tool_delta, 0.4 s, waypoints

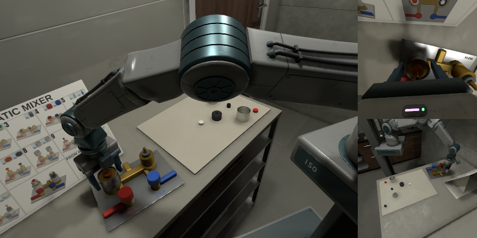R -257 511 383, -1 100 -1, 62 1 79, 71. Base. Camera 571, -5 62 78, 100 8 0

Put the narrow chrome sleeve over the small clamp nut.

R500500493500500500500 B500500500
